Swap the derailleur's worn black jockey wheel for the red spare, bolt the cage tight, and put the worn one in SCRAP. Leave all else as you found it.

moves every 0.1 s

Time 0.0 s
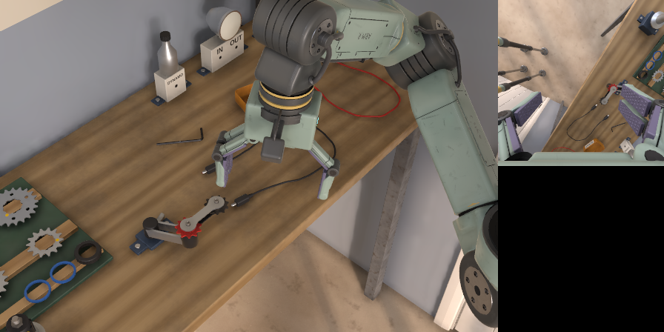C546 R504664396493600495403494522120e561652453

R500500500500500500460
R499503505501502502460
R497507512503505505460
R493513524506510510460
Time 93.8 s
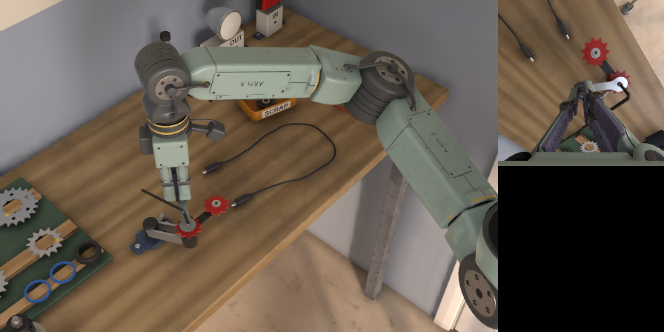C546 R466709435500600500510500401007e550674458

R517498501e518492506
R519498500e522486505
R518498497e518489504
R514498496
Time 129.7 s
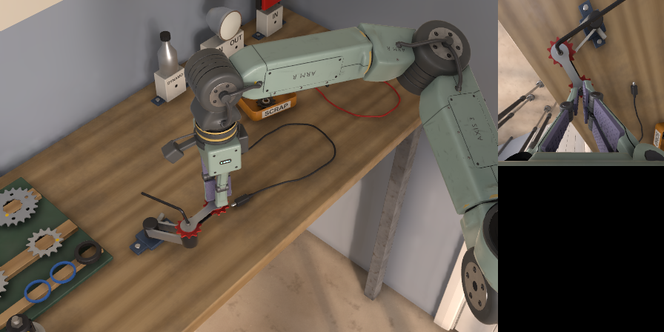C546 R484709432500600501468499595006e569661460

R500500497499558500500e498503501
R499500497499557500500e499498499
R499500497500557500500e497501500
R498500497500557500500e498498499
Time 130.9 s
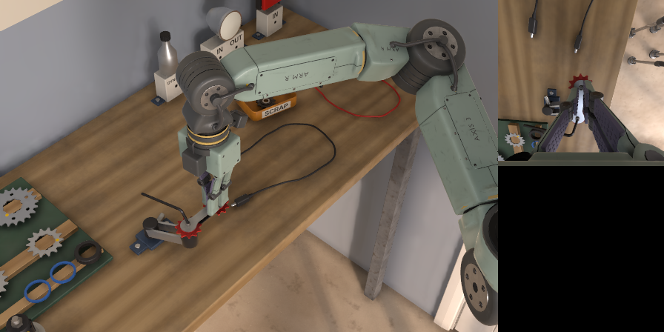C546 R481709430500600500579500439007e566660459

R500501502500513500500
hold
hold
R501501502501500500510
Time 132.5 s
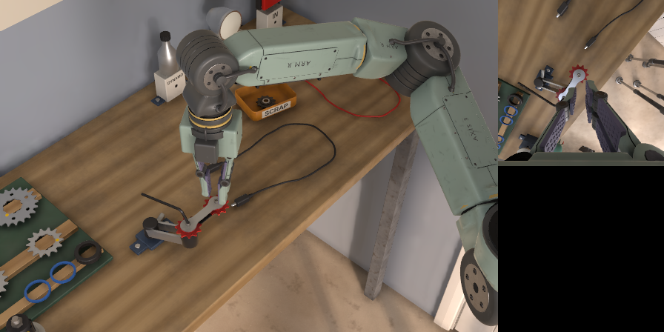C546 R483699426501600498600499491016e564660459

R505499495499450500500
R505499496498448500500
R504500499498448500500e500505502
R503500501498449501500e501499500
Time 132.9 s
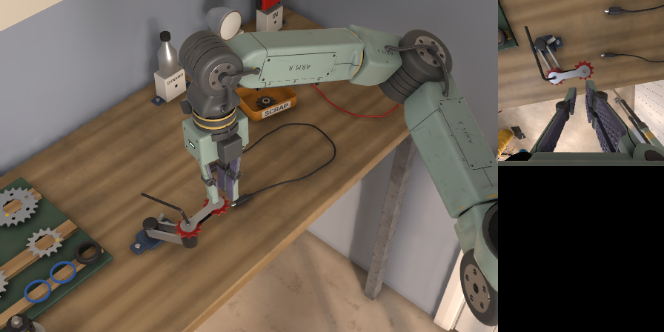C546 R485698426502600497577500564016e563666460

R501499502498449501500e502498500
R500499504498448501500e499501500
R498499505498449501500e497500499
R496499505497448501500e498497498
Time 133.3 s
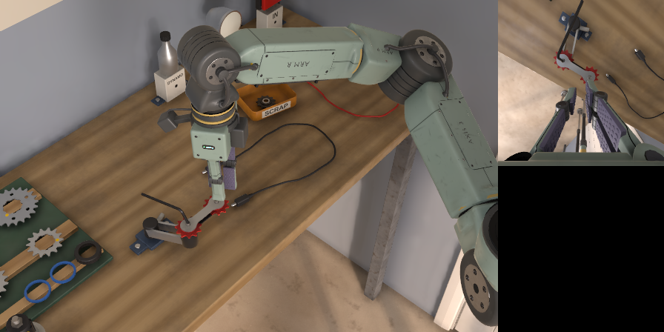C546 R485698427503600496510504599016e563666460

R493500506497448502500e496498498
R491500506497448502500e494500498
R489501504497449502500e490501497
R488500503497449503500e490499496
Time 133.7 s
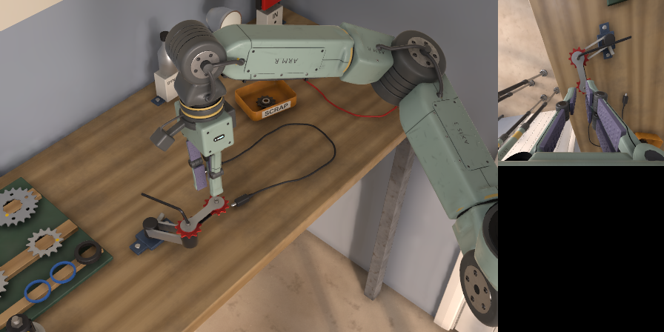C546 R481698429505600494437508577016e560665459

R486500502497448503500e488500495
R485500500497448503500e484503495
R483501498497448503500e484500493
R482501497496449503500e483502493
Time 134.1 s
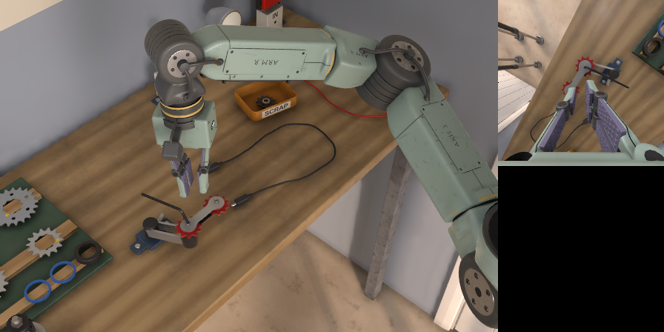C546 R474698429506600493401507510016e554666457

R483500494496450504500e484499492
R484500492496451504500e485499492
R488499492497461503500
R492500495498474502500
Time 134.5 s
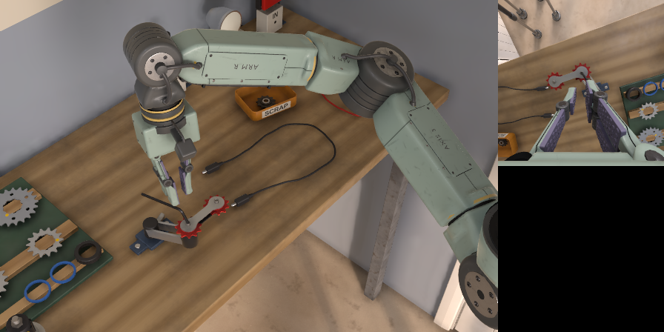C546 R468698426507599491412502453016e547666453

R496500497499486502500
R499500499500495501500
hold
hold
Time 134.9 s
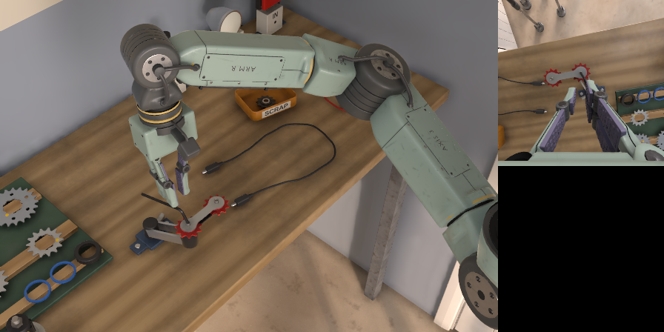C546 R467698426506599491419500442016e545667453

R495501498501491496500e487496490
R490501497501482491500e476489479
R488502495501478489500e471488473
R490501496501479490500e475486473
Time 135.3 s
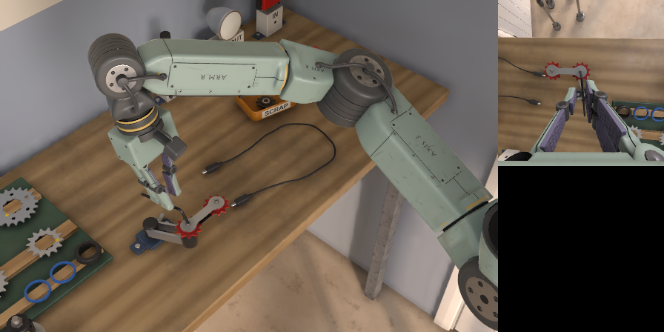C546 R463699424519598495434509425016e537664446

R494501498500487494500e488490483
hold
R500500500
hold
R500501500
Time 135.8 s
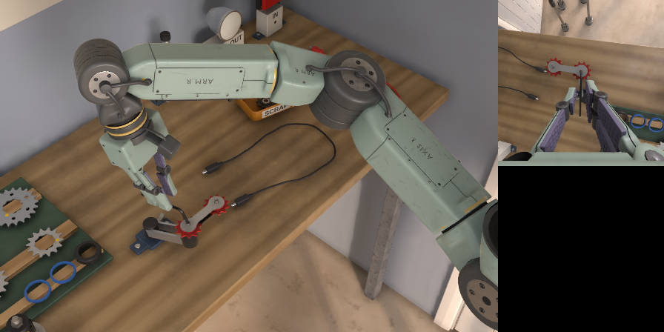C546 R462699424525597497444512418016e533661441

R501504500500501499500
R501508501499502497500
R502511501499503497500e499503501
R503512500499502497500
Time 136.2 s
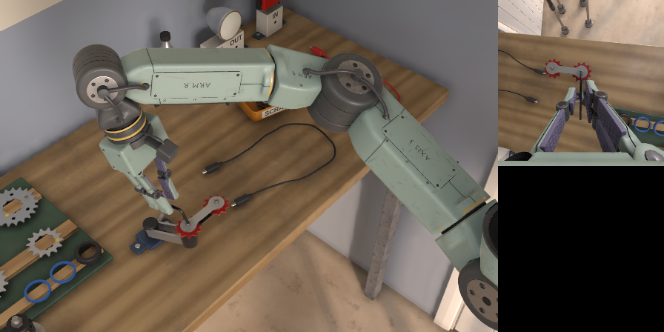C546 R462702424528596496442513420016e533663441

R503509500
R501506500
hold
R500501500
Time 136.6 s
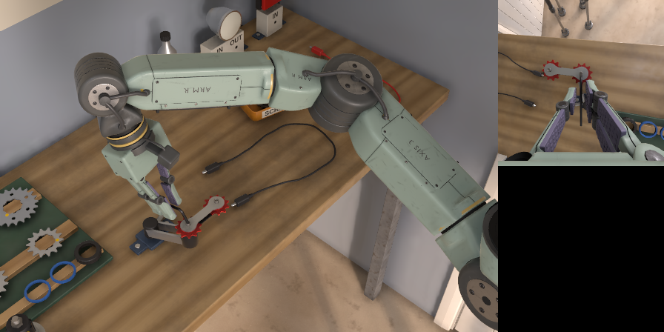C546 R463705424529596495442513420016e533664442

R500500500500500500484
hold
hold
hold
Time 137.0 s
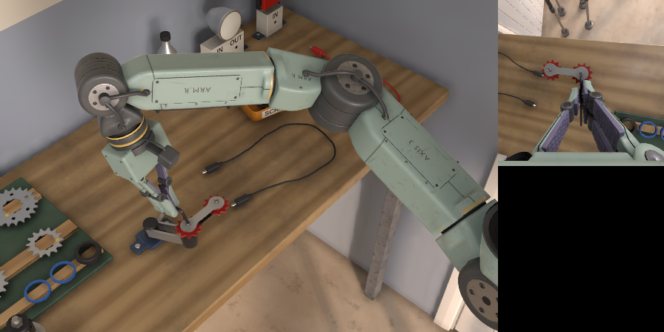C546 R463705424529596495442513420004e533664442

hold
hold
hold
hold
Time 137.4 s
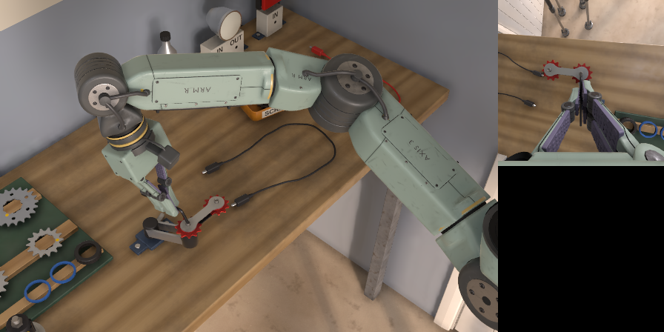C546 R463705424529596495442513420003e533664442

hold
hold
R502499500502504506500
R505497501504509512500
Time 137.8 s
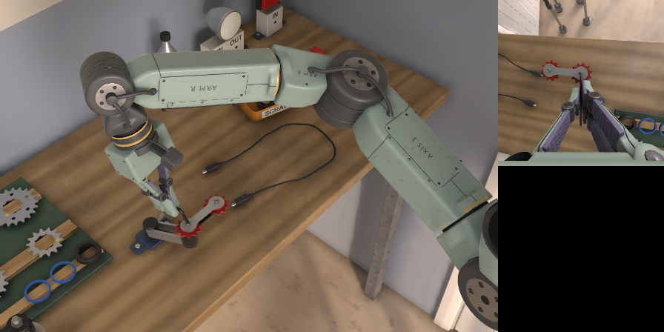C546 R464704424526597496439513421003e535663444

R507496502504511514500
R506497501503511513500
R506498501503511511500
R506498501502511509500e521498511
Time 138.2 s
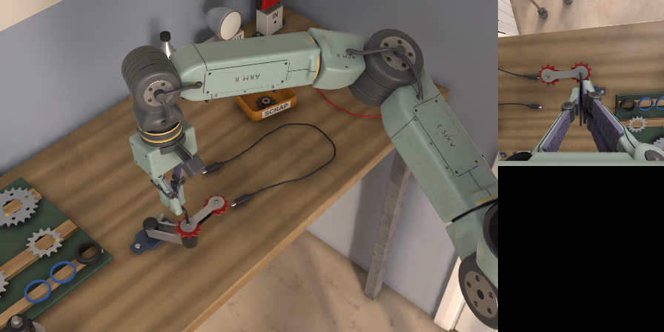C546 R467703425503600500424502435003e548659451

R504499501501509505500e511505508
R502501501500507501500e502507505
R501501501500506500500
R501501500500505500500
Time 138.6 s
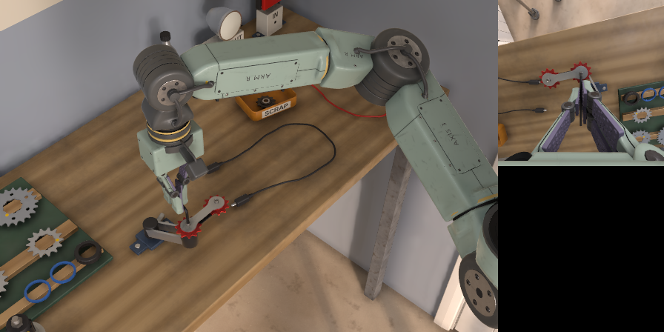C546 R468703425500600500418500443003e551660453

hold
R500502500
hold
hold
R501501501500508500500
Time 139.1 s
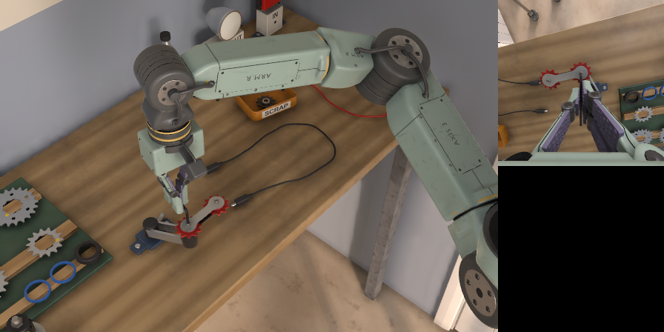C546 R468703425500600500416500446003e552660453

R503501501500515500500
R504501501500518500500
R504501501500518500500
R504501501500518499500
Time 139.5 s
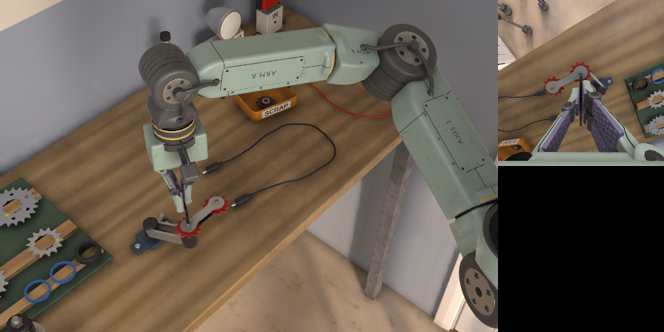C546 R469703426500600500405500470003e554658453

R504501501500518499500e502503502
R504501500500518500500e501509505
R504501500500518500500e501505503
R504501500500518500500
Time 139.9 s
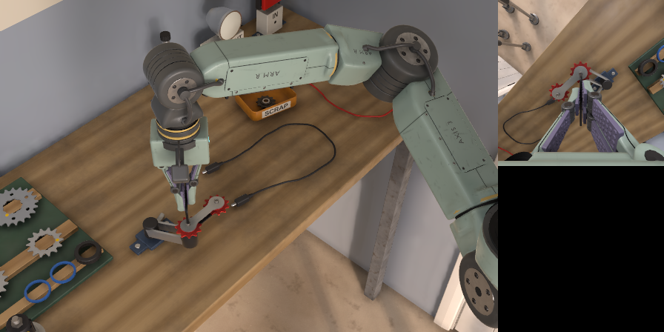C546 R471703426500600500400500494003e555660454

R504501500500518500500
R504501499500518500500
R504501499500518500500e502502502
R504501498500518500500e500508504
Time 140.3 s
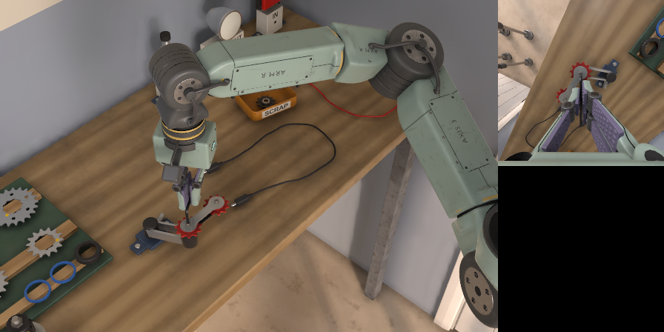C546 R473703426500600501402500521003e557658455

R504501498499518500500e501505503
R503501498499518499500
R503501498500518499500
R503501497500518500500
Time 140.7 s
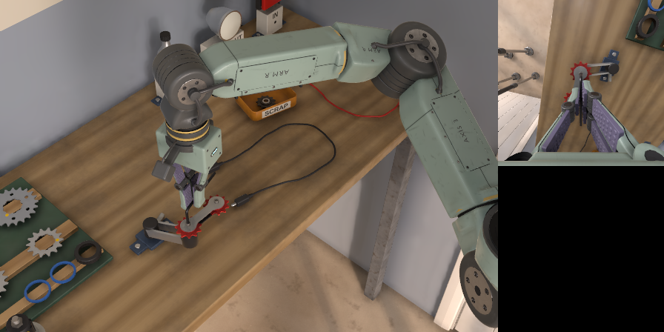C546 R475703425500600500413500550003e558658455

R503501497500518500500e502502502
R503501497500518500500e499509504
R502501497500518500500
R502501496499518500500
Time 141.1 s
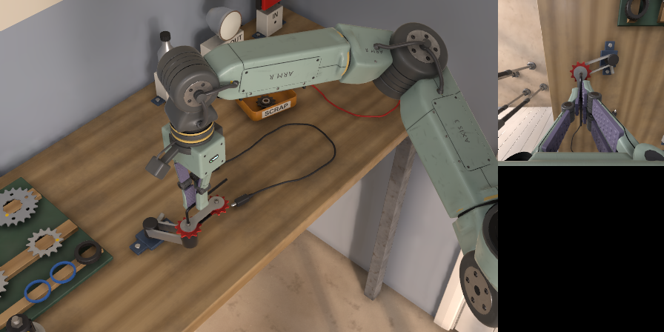C546 R476703424500600500430500571003e559659456

R502501496500518500500
R502501496500519500500
R502501496500519500500e499502501
R501501496500519499500e496509503
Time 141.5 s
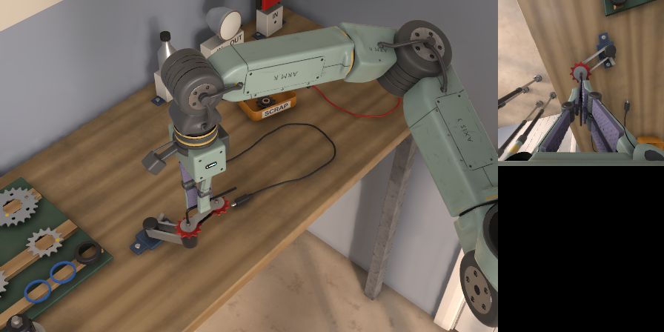C546 R477703423500600500449499586003e560658456

R501501496499518499500e497504501
R501501495500519500500e500497499
R500501495500518500500e500494497
R500501497500512499500
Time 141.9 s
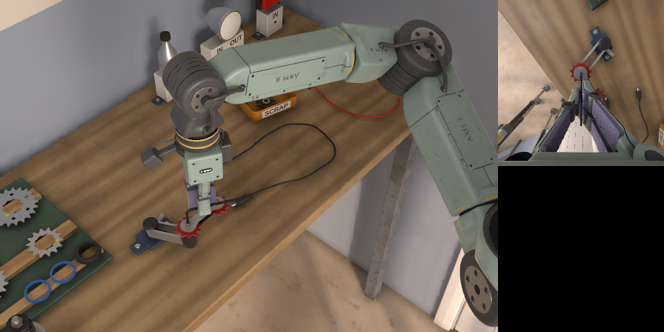C546 R478703421500600500475500597003e560658456

hold
hold
R499501497500509500500e495509503
R499501496500517500500e494510503
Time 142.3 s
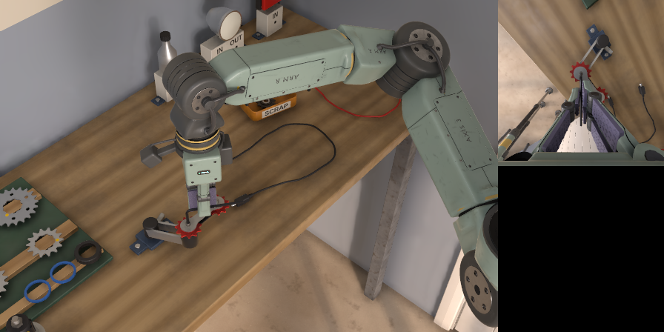C546 R478703421500600500484499599003e559659456

R499501495499519499500
R499501495499520500500
R499501495500520500500
R498501495500520500500e496501499
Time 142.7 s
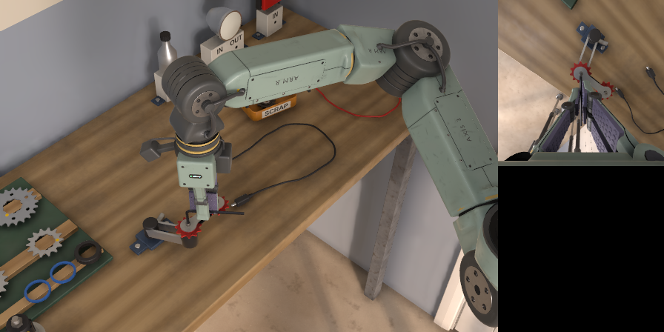C546 R478703419500600500512500599003e559658456

R498501495500521500500e493508501
R497501495499520500500e495504500
R498501497499513500500e498500499
hold
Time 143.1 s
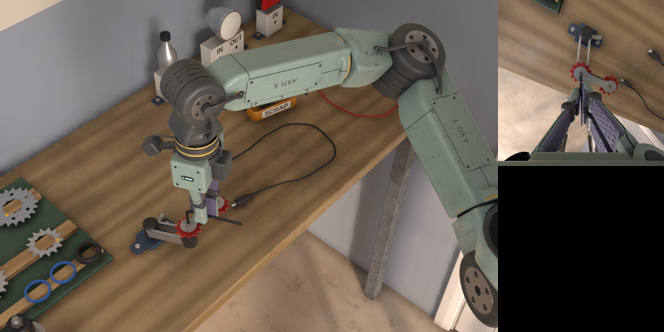C546 R478703417500600500532500595003e558660456

hold
hold
R498501498500510500500
R497501496500517500500
R497501496500520500500
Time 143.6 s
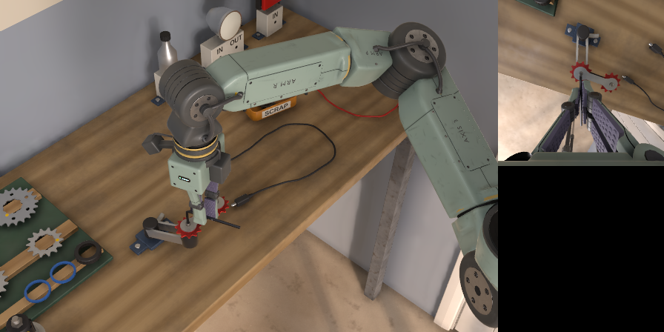C546 R478703417500600500542500591003e558658455

R496501496500519500500e496500499
R497501497499513500500e496504501
hold
hold
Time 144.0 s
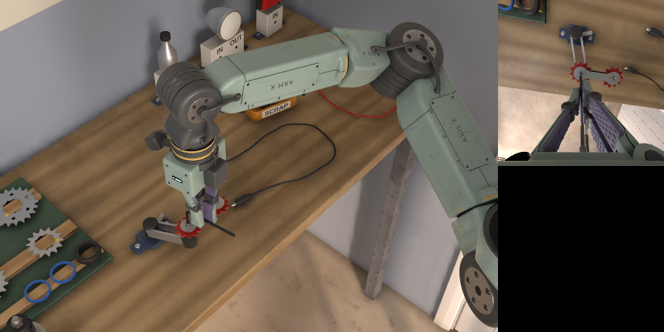C546 R477703416501600500556500583003e557659455

R499500501500494500500
R500500502500488500500
R500500502500490501500
hold
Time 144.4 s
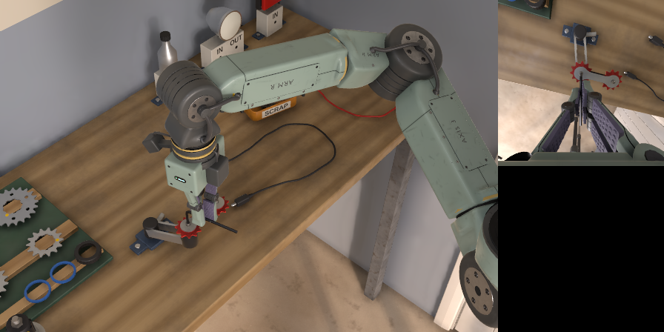C546 R477703416501600500547500588003e557660455

hold
R499499500
R500497501500499500500
R503494504500496500500
